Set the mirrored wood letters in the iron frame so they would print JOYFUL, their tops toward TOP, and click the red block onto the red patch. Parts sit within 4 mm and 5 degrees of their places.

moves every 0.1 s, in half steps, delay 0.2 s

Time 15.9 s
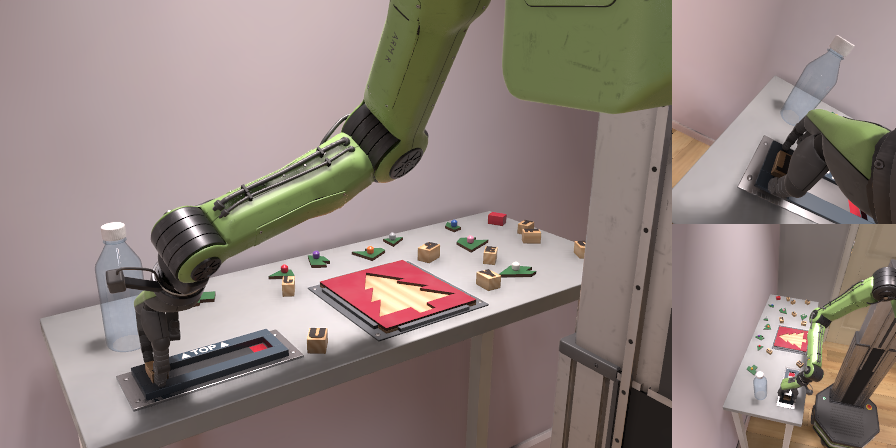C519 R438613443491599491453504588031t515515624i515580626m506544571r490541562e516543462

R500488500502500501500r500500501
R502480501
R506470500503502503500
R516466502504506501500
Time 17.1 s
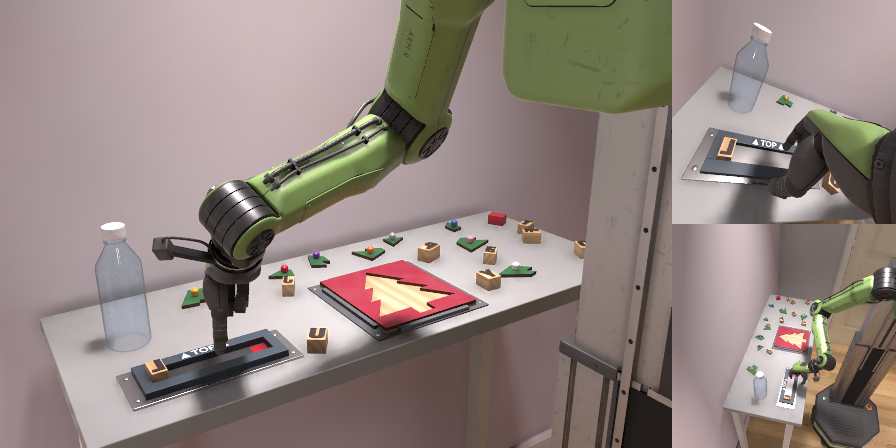C519 R463603448489599501487498599031t515515624i515579626m506543574r490540566e526539469

R518498501502508499500
hold
hold
hold
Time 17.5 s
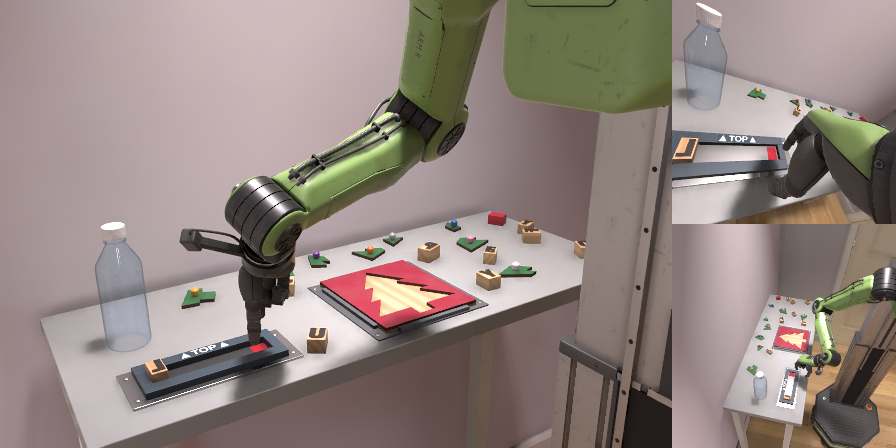C519 R473601449490599505502495600031t515515624i515579626m506543574r490540566e530539470

hold
B499500500
B490500496
R500500500 B475500489
B461501482
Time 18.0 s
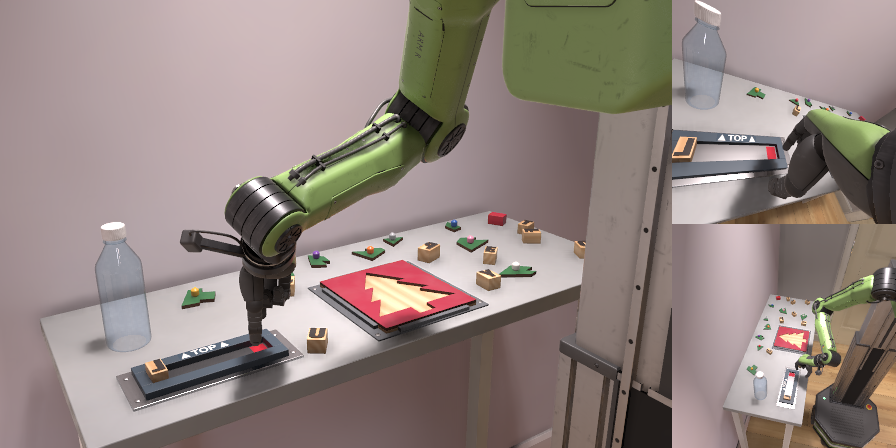C519 R473602449491599505502495600031t515515624i515579626m506543574r490540566e530539470

B456501480
B461501483
B475500490
hold
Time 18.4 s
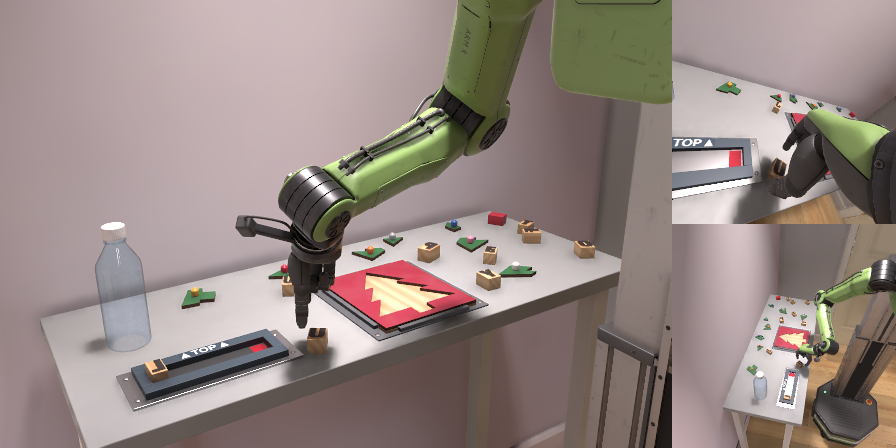C519 R491601462491599506507495600031t515515624i515579626m506543574r490540566e546539478

hold
hold
hold
hold
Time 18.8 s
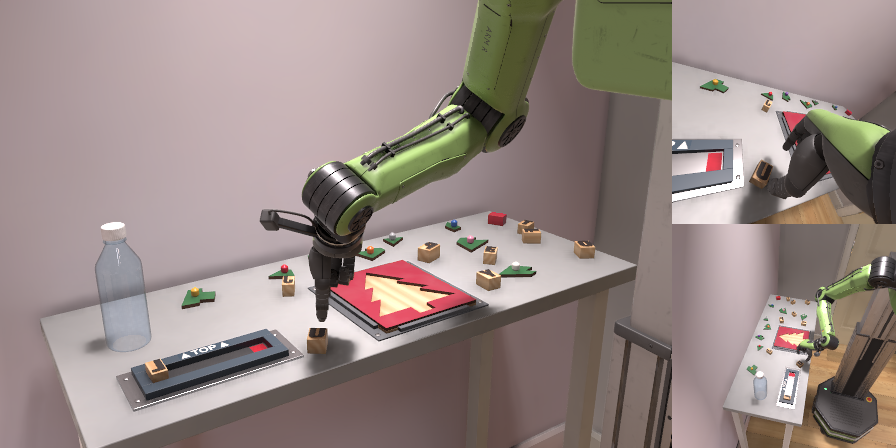C519 R494602464491599506508495600031t515515624i515579626m506543574r490540566e553539482

hold
hold
hold
hold
